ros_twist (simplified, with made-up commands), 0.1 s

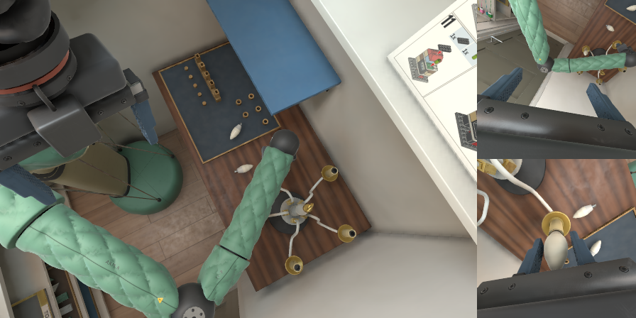R 781 -191 263, 0 -1 -100, -100 9 -1, 46. L 464 -316 933, -6 -28 -96, 83 51 -20, 110. Base. Camera 601 -399 1215, 5 24 -97, 99 -11 2

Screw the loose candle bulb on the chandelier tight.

right_twist: {linear: {x: 0.007, y: 0.003, z: 0.003}, angular: {x: -0.05, y: 0.05, z: 2.03}}
right_gripper: {position: 0.046}
left_twist: {linear: {x: 0.000, y: 0.000, z: 0.000}, angular: {x: 0.00, y: 0.00, z: 0.00}}
left_gripper: {position: 0.110}
cmd_vel: {linear: {x: 0.000, y: 0.000}, angular: {z: 0.00}}
